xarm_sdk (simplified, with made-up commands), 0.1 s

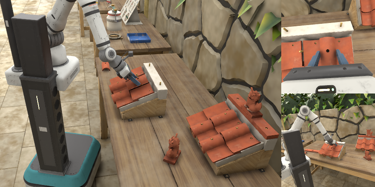R -85 -528 174, 24 -65 -72, -93 -36 1, 54. Base. Camera -1342 -700 880, 84 10 -53, 14 -99 4
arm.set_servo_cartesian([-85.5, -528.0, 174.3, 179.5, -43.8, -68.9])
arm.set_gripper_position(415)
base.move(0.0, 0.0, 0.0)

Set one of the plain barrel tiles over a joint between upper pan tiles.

arm.set_servo_cartesian([-82.3, -531.9, 174.1, 179.5, -43.8, -68.8])
arm.set_gripper_position(340)
base.move(0.1, 0.0, 0.0)
